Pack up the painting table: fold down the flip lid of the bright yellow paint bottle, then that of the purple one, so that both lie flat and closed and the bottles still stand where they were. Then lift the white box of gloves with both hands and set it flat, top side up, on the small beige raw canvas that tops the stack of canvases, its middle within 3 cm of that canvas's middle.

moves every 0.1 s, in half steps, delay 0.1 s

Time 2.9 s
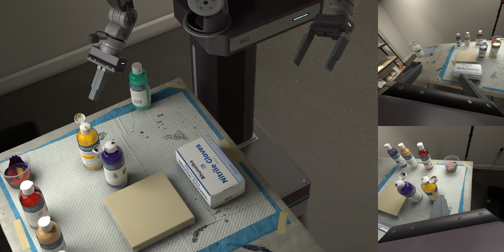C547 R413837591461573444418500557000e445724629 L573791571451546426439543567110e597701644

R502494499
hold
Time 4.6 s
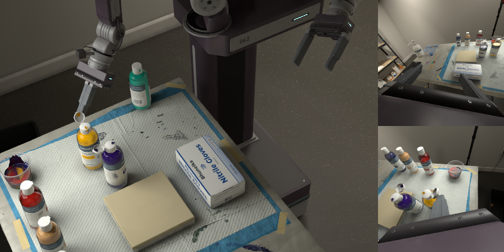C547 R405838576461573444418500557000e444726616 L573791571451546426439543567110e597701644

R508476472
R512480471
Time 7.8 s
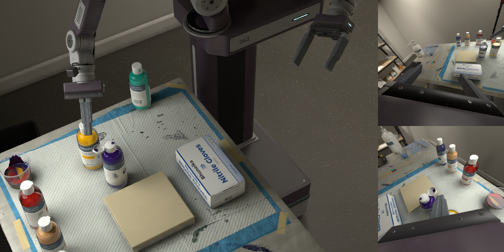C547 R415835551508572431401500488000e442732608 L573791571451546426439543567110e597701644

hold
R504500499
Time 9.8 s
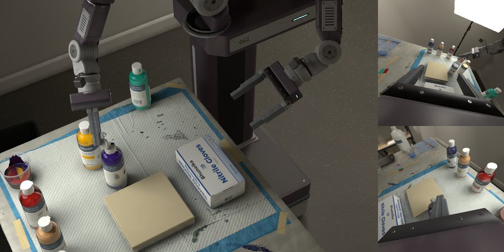C547 R425833542511572432401499483000e447728602 L521802537415544470460484590100e582733609

R535496516 L474506483508504506500
R531504518 L489502493503502503500
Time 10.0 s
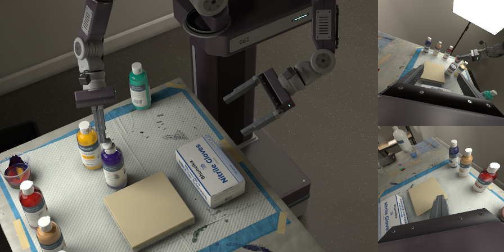C547 R428832543511572432401500483000e448727602 L518802535414543473462480590100e580738607

R526510515 L497500499
R518512509
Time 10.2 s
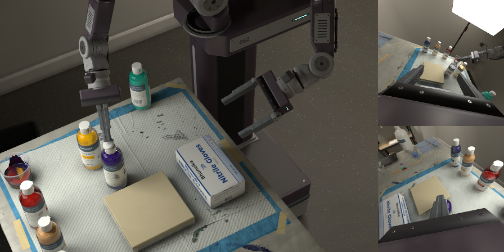C547 R431834544511572432401500483000e448726602 L517803535414543474463480591100e580739606

R510514505
R503516503
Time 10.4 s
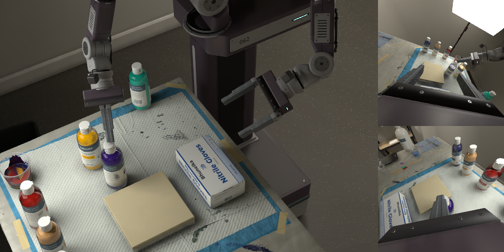C547 R432835545512572431401500483000e447727602 L517803535414543474463480591100e580739606

R503518503
R503522503
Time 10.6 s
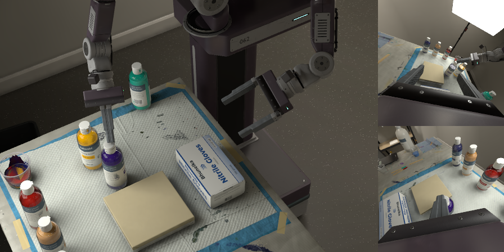C547 R432835545512571431401499483000e447728602 L518802535414543474463480591100e580739606

R502522499
R502524499
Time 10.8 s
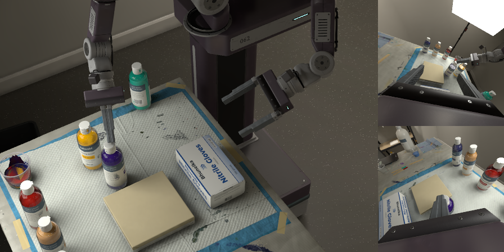C547 R432835545512571430402499483000e446728602 L518802535414543474463480591100e580739606

R499502498500500500510
R499502498502500499505
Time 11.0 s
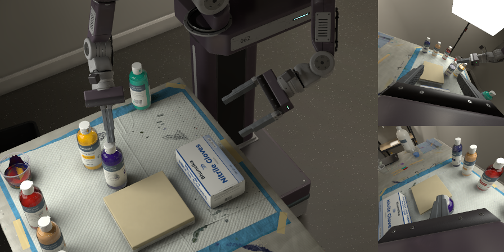C547 R432835545512570430401499483000e446729602 L518802535414543474463480591100e580739606

R499502496
hold
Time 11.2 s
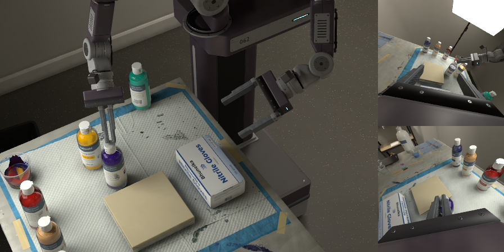C547 R432835545512571430402500483001e446728602 L517803535414543474462480590100e580739606

hold
R500502500
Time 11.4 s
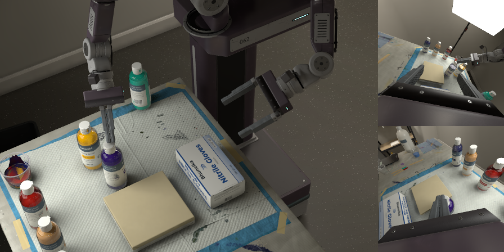C547 R432835545512571430402499483000e446728602 L518803535414543474462480590100e580739606

hold
R500498500500500500540
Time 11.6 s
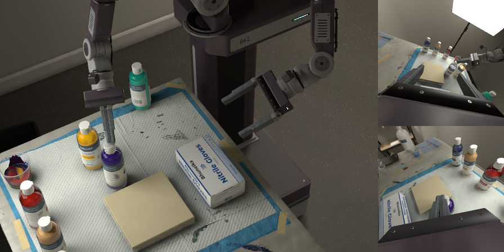C547 R432835545512571430402500483000e446728602 L518803535414543474462480590100e580739606

R500486500501500502540
R504474501501498504540 L503500501502500499500
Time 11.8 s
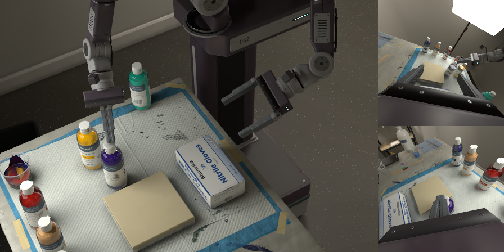C547 R432834545512571430402499483030e447727602 L517803535414543474462480590100e580739606

R516466505504488511540 L503498503501502497500
R526464511507480521540 L503498503
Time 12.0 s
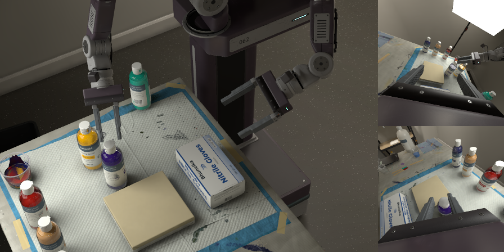C547 R433831545512572432402496479042e449724603 L517803535414544475463479590100e580739606

R529470512508476525540
R531476511510474524532
